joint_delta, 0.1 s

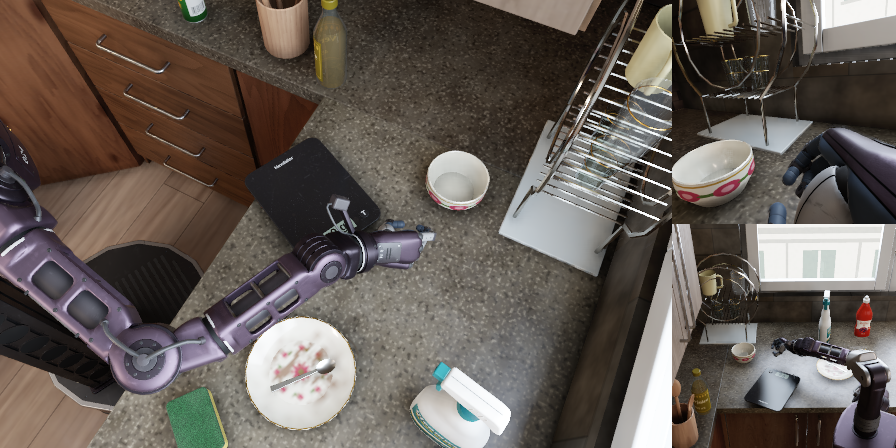R joints 26 70 -24 84 -134 31 -96, 586 -476 64, 66 36 -65, 59 -80 15, 10, tips 14 24 90, 15 55 92, 6 36 62, -8 34 55, -18 32 50. Torso joints 650. Camera 267 -720 865, 25 36 -90, 81 -58 -1

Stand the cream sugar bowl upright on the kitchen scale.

R613442430424574442334501t500500500i500500500m500500500r500499499l500500499
